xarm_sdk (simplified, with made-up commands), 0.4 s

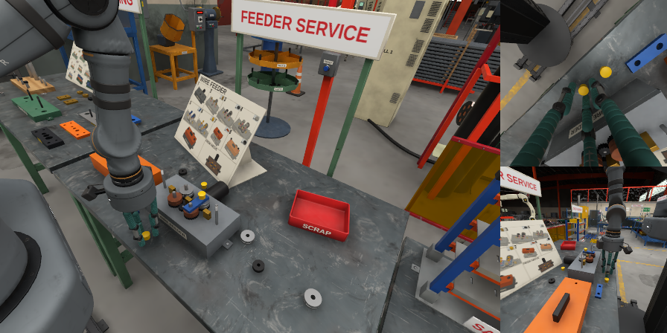R 299 173 836, 0 0 -100, -12 99 0, 32. Base. Camera 178 -286 1385, 60 53 -60, 70 -71 7
arm.set_servo_cartesian([298.9, 173.4, 835.8, 179.9, 0.1, -173.1])
arm.set_gripper_position(214)
base.move(0.0, 0.0, 0.0)

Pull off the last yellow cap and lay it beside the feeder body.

arm.set_servo_cartesian([302.1, 171.4, 866.1, 179.9, 0.2, -173.0])
base.move(0.0, -0.1, 0.0)
